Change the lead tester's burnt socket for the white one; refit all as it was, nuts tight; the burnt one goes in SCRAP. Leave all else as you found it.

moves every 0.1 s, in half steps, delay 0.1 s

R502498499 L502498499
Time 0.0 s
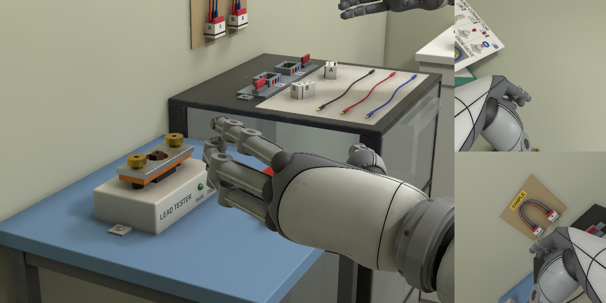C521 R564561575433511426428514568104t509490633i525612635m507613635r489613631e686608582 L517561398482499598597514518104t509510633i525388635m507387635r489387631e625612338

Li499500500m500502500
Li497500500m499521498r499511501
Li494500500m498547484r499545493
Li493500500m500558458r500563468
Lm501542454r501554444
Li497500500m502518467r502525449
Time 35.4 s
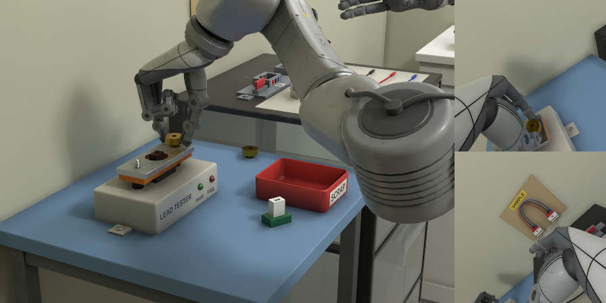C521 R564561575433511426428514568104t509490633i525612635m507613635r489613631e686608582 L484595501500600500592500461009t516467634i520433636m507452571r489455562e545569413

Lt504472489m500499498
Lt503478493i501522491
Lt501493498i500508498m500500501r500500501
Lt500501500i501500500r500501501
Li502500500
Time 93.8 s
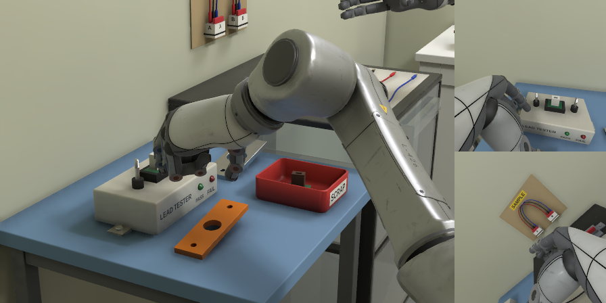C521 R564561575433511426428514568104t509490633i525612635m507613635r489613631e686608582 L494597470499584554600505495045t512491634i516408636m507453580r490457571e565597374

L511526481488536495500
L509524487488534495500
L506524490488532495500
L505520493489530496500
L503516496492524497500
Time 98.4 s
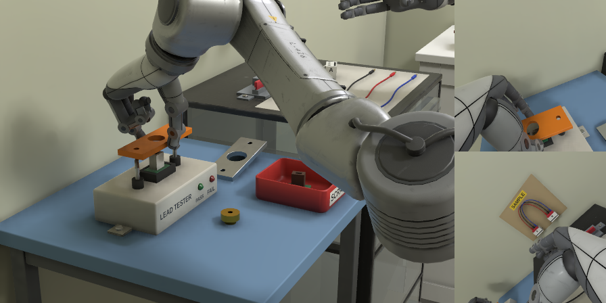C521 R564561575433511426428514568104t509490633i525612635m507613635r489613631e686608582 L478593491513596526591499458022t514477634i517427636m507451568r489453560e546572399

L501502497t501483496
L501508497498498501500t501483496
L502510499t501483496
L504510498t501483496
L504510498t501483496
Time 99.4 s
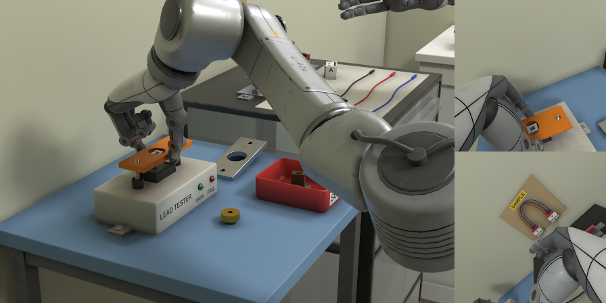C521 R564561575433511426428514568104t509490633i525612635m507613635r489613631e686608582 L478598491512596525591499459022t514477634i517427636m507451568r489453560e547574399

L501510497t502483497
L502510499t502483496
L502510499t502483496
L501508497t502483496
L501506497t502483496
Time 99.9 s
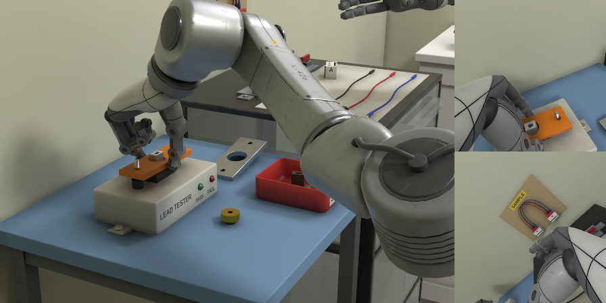C521 R564561575433511426428514568104t509490633i525612635m507613635r489613631e686608582 L478601491512596525591499459022t514477634i517427636m507451568r489453560e547576399

Lt502483496
Lt502483496
Lt502483496
Lt502483497
Lt501492499i501509498
L504500498t500500499i500501500
Lt500501500i500499500
L501498497i500499500
L501490497i500499500
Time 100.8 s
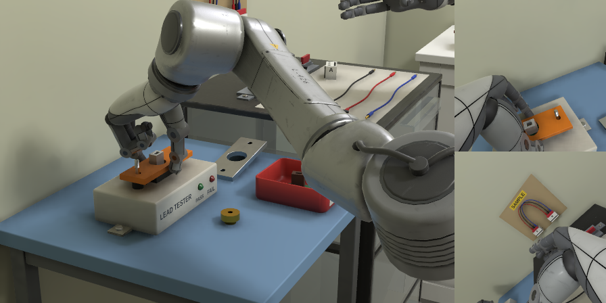C521 R564561575433511426428514568104t509490633i525612635m507613635r489613631e686608582 L478601491512596525591499459025t514479634i517425636m507451568r489453560e547576399

L501478497t500501500i500499500
L507470505504500498500t499504500i500495500m500500501
L517468516507500496500t499508500i500489500m500501506r500502505
L531476536511500495500t498510500i500487500m500502508r501503507
L546488558513500494500t498510500i500488500m500502508r501503507e503510525
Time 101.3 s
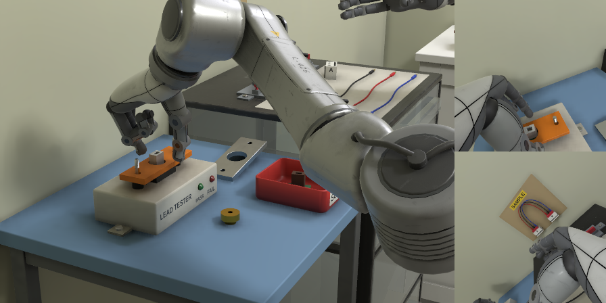C521 R564561575433511426428514568104t509490633i525612635m507613635r489613631e686608582 L481595495515594529591499459037t513486634i516415636m507453573r489455564e547575400

L558502572513500494500t498511500i500489500m499500506r500501506
L561510579512502496500t499507500m499499504r500500504
L563518578512502496500t500503500
L562522576511500495500t500499500m500500502
L558528572511500495500r500500501
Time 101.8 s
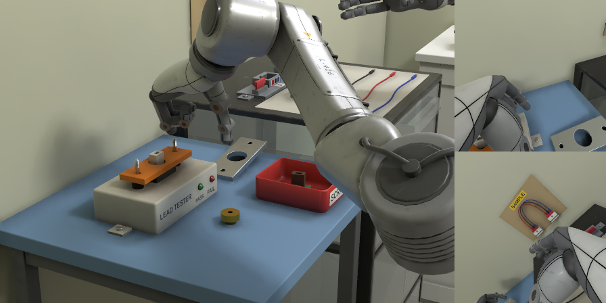C521 R564561575433511426428514568104t509490633i525612635m507613635r489613631e686608582 L495598513518591538591499458052t511496634i516404636m506453579r489456571e550582410

L552534566511500495500
L540536549511500495500
L525532528512500496500
L512520510508500498500
L504510500
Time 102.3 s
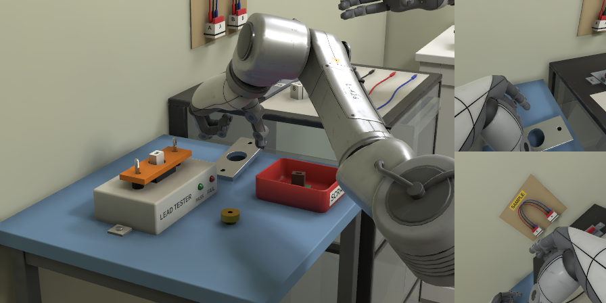C521 R564561575433511426428514568104t509490633i525612635m507613635r489613631e686608582 L505607527522586546591499458050t511495634i516404636m506453580r489456571e556590416

hold
hold
hold
L501510497502502499500t501497500i500501500
L501524497t501494500i500505500
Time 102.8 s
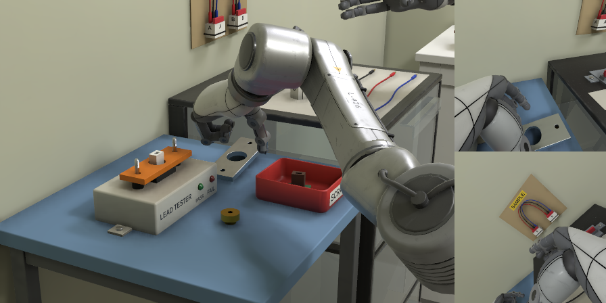C521 R564561575433511426428514568104t509490633i525612635m507613635r489613631e686608582 L505608527523585547590499457049t511493634i516404636m506453580r489456571e556591416

L501530497t502491500i500508499
L502526499t502489500i500510499
L502516499t502490500i500510500
Lt502491500i500510500
Lt501492500i500506500
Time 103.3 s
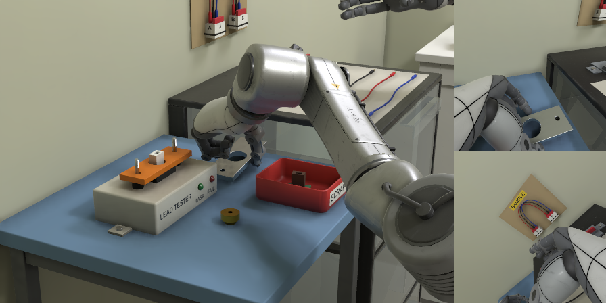C521 R564561575433511426428514568104t509490633i525612635m507613635r489613631e686608582 L505613527523585547590499457028t514480634i516418635m506453580r489456571e558593416

Lt500503500i500505500
Lt499499499i500506499m500500499r500500499
Lt500492498i501512498m500500497r500500497
Lt501483497i502515497m500500496
Lt501484497r500500497
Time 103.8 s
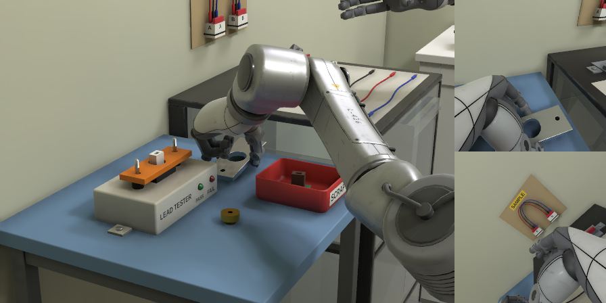C521 R564561575433511426428514568104t509490633i525612635m507613635r489613631e686608582 L505613527523585547590499457028t513481634i517421635m507453578r489456569e558593416

Lt501482497i501516497m500500497r500500497
Lt501483497i501517497m500500497r500500497
Lt501483497m500500497r500500497
Lt501483497m500500497r500499497
L501496497t501483497m500500497r500499497
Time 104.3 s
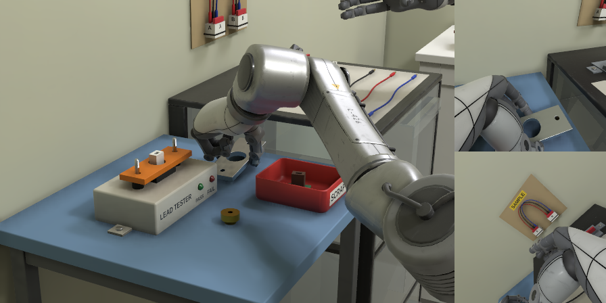C521 R564561575433511426428514568104t509490633i525612635m507613635r489613631e686608582 L505613527523585547590499457027t514480634i516422635m507453573r489456564e558593416

L501484497t501483497m500500497r500499497e491488500
L500470496t501483497m500500497
L496450493498500501500t501482497m500499497r500499498
L493436486496500502500t501482497
L479424466495500503500t501483497r500498499
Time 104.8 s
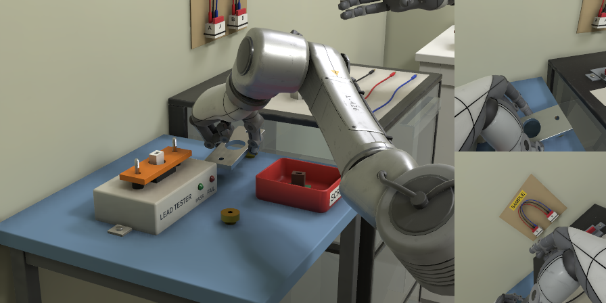C521 R564561575433511426428514568104t509490633i525612635m507613635r489613631e686608582 L504603525522586545591499458027t514480634i516421636m507452568r489454561e554589416

L465424446493500504500t501483497i502517496m500499499
L451432433493500504500t501483497
L444448423495500503500t501483497
L441462417495500503500t500483497
L440474414493500504500t500483497
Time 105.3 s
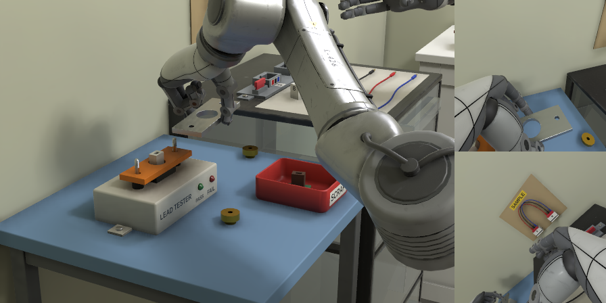C521 R564561575433511426428514568104t509490633i525612635m507613635r489613631e686608582 L490589507520589540591499458028t514480634i516422635m507451567r489453560e548578406

L440486414493500504500t500483497e487468455
L444498418493500504500t500483497
L457512436493500504500t500483497
L473520458493500504500t500482497
L486518480t500482497
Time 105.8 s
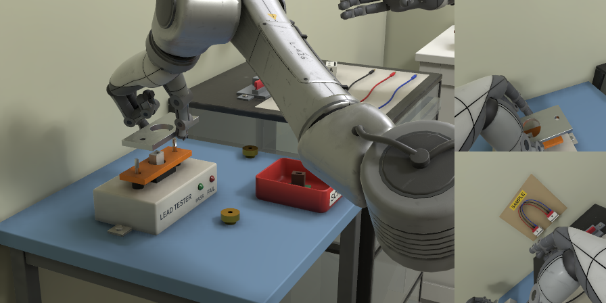C521 R564561575433511426428514568104t509490633i525612635m507613635r489613631e686608582 L478592491517592534591499458028t514480634i516422635m507451567r489453560e546573397

L496510493t500482497
Lt500482497
Lt500482497
Lt500482497
Lt500482497
L502498499t500482496
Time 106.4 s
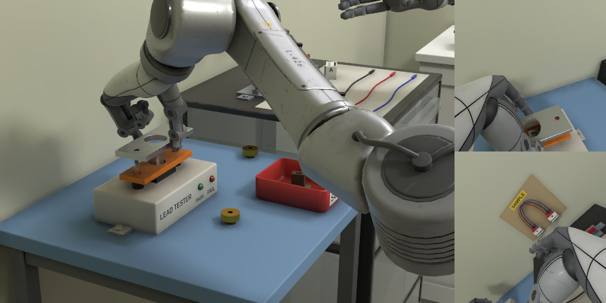C521 R564561575433511426428514568104t509490633i525612635m507613635r489613631e686608582 L478593491517592534591499458028t514480634i516422635m507451567r489453560e546574397

L502502499499502503500t500482496
L503506501497504504500t500482496
L504508500t500483497
L502508499t500483497
L501508497t500483497
L501508497t500483497
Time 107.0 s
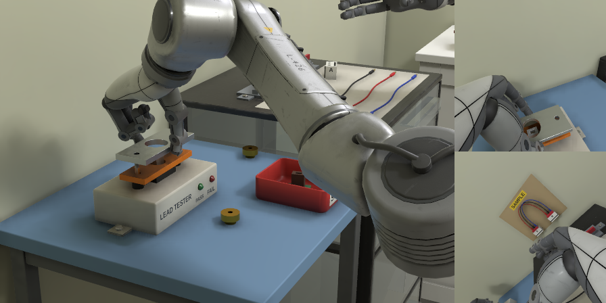C521 R564561575433511426428514568104t509490633i525612635m507613635r489613631e686608582 L478595491516593533590500456028t514480634i516422635m507451567r489453560e547575397

L504508498t500483497
L504508498t500483497
L502506499t500483497
L501508497t500483497
L501508497t500483497
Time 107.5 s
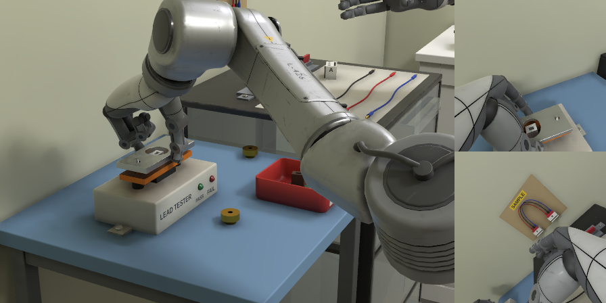C521 R564561575433511426428514568104t509490633i525612635m507613635r489613631e686608582 L478597491516593533590500456028t514480634i516422635m507451567r489453560e547576397

L501506497t500483497
L502502499t500483497
Lt500483497
Lt500483497
Lt499483497
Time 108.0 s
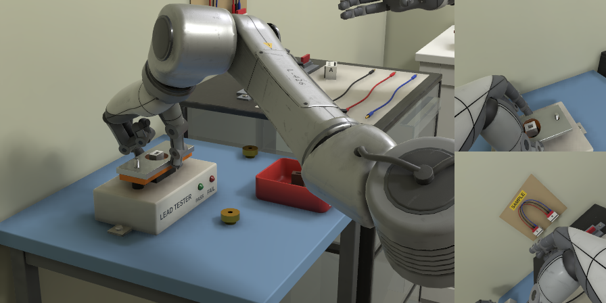C521 R564561575433511426428514568104t509490633i525612635m507613635r489613631e686608582 L478599491516593533590500456028t514480634i516422635m507451567r489453560e548577397

L501498497t500487498i502513498
L501500497t500496499i501504499
Lt500501500i500499500
hold
L502496499t500501500i500499500
L502486499
L504472498498500501500t500503500i500497500
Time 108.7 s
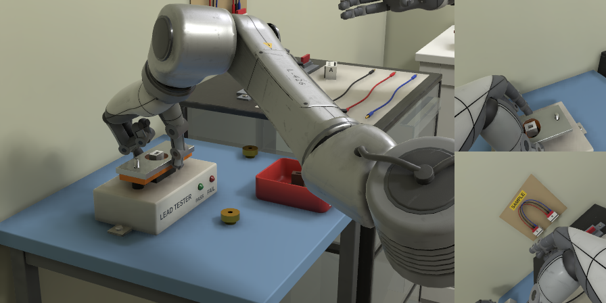C521 R564561575433511426428514568104t509490633i525612635m507613635r489613631e686608582 L478598491516593533590500456031t513483634i516419636m507451567r489453560e548577397

L512460492493500504500t499505500i500494500m500501504r500501503
L527460487486502507500t500503500m500502507r500503506
L550476475480504510500t500501500i500497500m500502508r500503507
L572496465477504511500t500499500m500501508r500502507
L581520456477504511500t500499500
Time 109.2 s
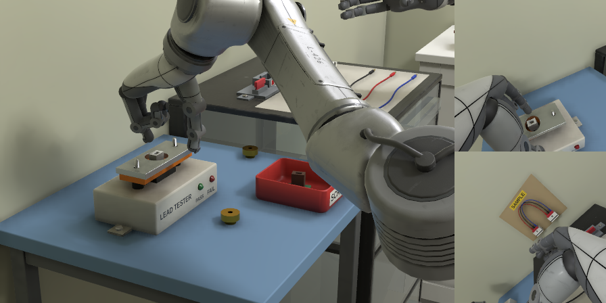C521 R564561575433511426428514568104t509490633i525612635m507613635r489613631e686608582 L487592486510598520589501455036t513486634i516414635m507454576r489456568e547574392

L582538458478504511500m500499504r500500503e518520451
L571554463480504510500
L557558472479502508500r500500501
L536552482483502506500
L519538493488502504500
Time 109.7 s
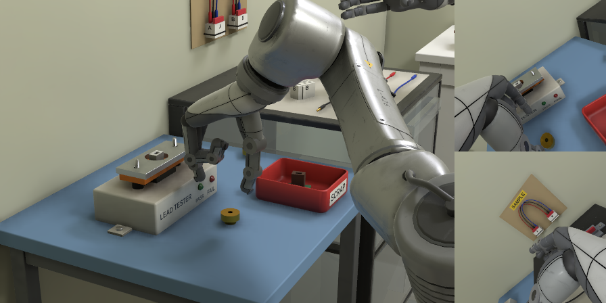C521 R564561575433511426428514568104t509490633i525612635m507613635r489613631e686608582 L502605477500600503588501453036t513485634i516414635m507453580r489456571e552580382

L507520496
hold
hold
hold
L500512500t500498500i500504500
L501526502t501495500i500507500
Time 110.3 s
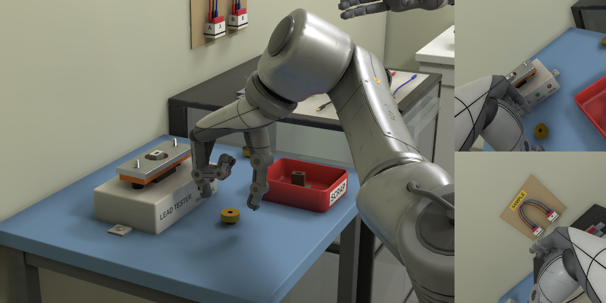C521 R564561575433511426428514568104t509490633i525612635m507613635r489613631e686608582 L503608477500600500588500452035t513485634i516415636m507453580r489456571e552582383

L503532501t501491501i500510500
L503526501t502490501i500511500
L502516499t501491500i500511500
L502504499t501491500i500511500
Lt502490500i500506500
